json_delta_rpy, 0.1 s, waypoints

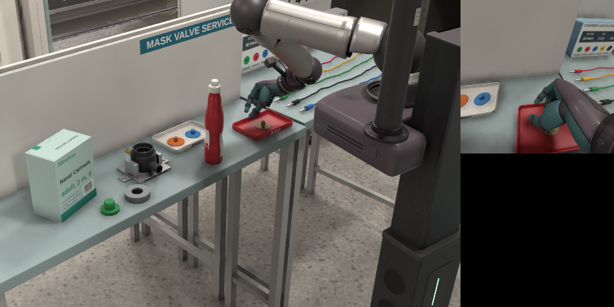R 563 17 955, 16 52 -84, 96 -29 0, 12, tips 15 27 124, 15 66 126, 6 43 74, -10 40 66, -21 39 59. Base. Camera -785 1077 1784, 70 -51 -50, -58 -81 3

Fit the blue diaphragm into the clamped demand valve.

{"arm": {"position": {"x": 31.9, "y": 68.6, "z": 2.8}, "rotation": {"roll": 0.4, "pitch": -0.3, "yaw": 14.6}, "thumb": {"thumb_x": -0.2, "thumb_y": 0.1, "thumb_z": 0.0}, "index": {"index_x": -0.3, "index_y": 0.4, "index_z": -0.1}, "middle": {"middle_x": -0.1, "middle_y": -0.4, "middle_z": -0.7}, "ring": {"ring_x": -0.1, "ring_y": 0.8, "ring_z": -0.6}, "little": {"little_x": 0.3, "little_y": 0.1, "little_z": 0.1}}, "base": {"forward": 0.0, "left": -0.1, "turn_left": 0.0}}
